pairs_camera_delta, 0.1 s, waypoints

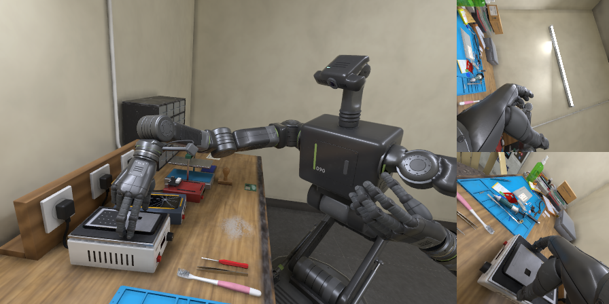R -217 156 541, -22 93 31, -5 30 -95, 90, tips 15 -6 124, 24 100 125, 6 99 125, -10 40 64, -22 39 59. L 287 60 436, -46 -78 41, 77 -13 62, 89, tips 15 5 125, 21 -99 126, 4 -99 125, -13 -99 122, -27 -96 107. Camera 431, 9 -95 -31

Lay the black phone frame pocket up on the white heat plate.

R: position x=+0 y=+0 z=+0 grip=-1 thumb thumb_x=+0 thumb_y=+0 thumb_z=+0 index index_x=+0 index_y=+0 index_z=+0 middle middle_x=+0 middle_y=+0 middle_z=+0 ring ring_x=+0 ring_y=+0 ring_z=+2 little little_x=+0 little_y=+0 little_z=-1 | L: position x=+0 y=+0 z=+0 rotation rx=+0.3 ry=+0.2 rz=+0.4 grip=+1 thumb thumb_x=+0 thumb_y=+1 thumb_z=+0 index index_x=+0 index_y=+1 index_z=+0 middle middle_x=+0 middle_y=+0 middle_z=+0 ring ring_x=+0 ring_y=+0 ring_z=+0 little little_x=-1 little_y=-3 little_z=-1
